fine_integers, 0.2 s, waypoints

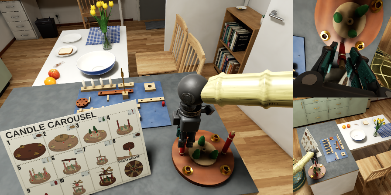R 526 -359 135, 0 0 -100, -100 9 0, 33. Base. Camera 158 -214 698, 73 -3 -69, -8 -100 -4
52623,-35933,13483,21211,-23160,-15,3299,0,0,0

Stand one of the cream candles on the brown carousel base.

52632,-35936,13487,21211,-23153,-1,3300,-2,2,0
